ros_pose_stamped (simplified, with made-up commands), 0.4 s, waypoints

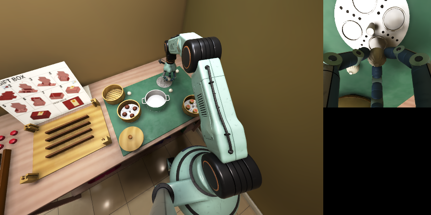R 634 39 66, -5 -1 -100, 23 -97 -1, 25, tips 0 -21 146, 18 10 146, -17 10 146. Base. Camera 33 199 704, 48 -8 -87, -16 -99 0
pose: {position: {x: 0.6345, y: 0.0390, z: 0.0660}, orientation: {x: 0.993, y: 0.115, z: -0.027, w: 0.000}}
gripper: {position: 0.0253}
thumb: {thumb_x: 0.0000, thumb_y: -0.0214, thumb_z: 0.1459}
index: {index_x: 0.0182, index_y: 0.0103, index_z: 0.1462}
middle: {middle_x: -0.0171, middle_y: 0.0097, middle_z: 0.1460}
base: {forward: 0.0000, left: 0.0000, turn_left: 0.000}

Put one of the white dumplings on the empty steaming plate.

pose: {position: {x: 0.6354, y: 0.0389, z: 0.0643}, orientation: {x: 0.993, y: 0.115, z: -0.023, w: 0.001}}
gripper: {position: 0.0107}
thumb: {thumb_x: 0.0000, thumb_y: -0.0139, thumb_z: 0.1428}
index: {index_x: 0.0072, index_y: 0.0041, index_z: 0.1411}
middle: {middle_x: -0.0062, middle_y: 0.0037, middle_z: 0.1409}
base: {forward: -0.0001, left: 0.0000, turn_left: 0.000}
